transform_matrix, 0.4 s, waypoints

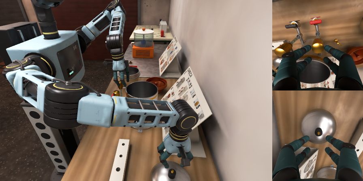R 589 -315 120, 1 0 -100, -99 -16 -1, 41, tips 19 -29 131, 19 28 131, -19 29 131, -19 -29 131. L 346 64 222, 12 -2 -99, 17 99 0, 33, tips 18 25 131, 19 -24 131, -19 -24 131, -19 24 131. Base. Camera 492 -646 634, -9 83 -55, 100 10 -2
right matrix: 0.164 -0.986 0.008 0.589 -0.986 -0.164 0.001 -0.315 0.001 -0.008 -1.000 0.120; gripper: 0.041; thumb: 0.019 -0.029 0.131; index: 0.019 0.028 0.131; middle: -0.019 0.029 0.131; ring: -0.019 -0.029 0.131
left matrix: -0.978 0.167 0.125 0.346 0.165 0.986 -0.021 0.064 -0.127 0.000 -0.992 0.222; gripper: 0.033; thumb: 0.018 0.025 0.131; index: 0.019 -0.024 0.131; middle: -0.019 -0.024 0.131; ring: -0.019 0.024 0.131
base: 0.000 0.000 0.000

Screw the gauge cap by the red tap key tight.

right matrix: 0.164 -0.986 0.008 0.590 -0.986 -0.164 0.000 -0.315 0.001 -0.008 -1.000 0.120; index: 0.019 0.029 0.131
left matrix: -0.972 0.198 0.123 0.345 0.196 0.980 -0.025 0.064 -0.125 0.000 -0.992 0.223; gripper: 0.010; thumb: 0.018 0.004 0.124; index: 0.019 0.006 0.118; middle: -0.019 0.006 0.118; ring: -0.019 -0.005 0.119
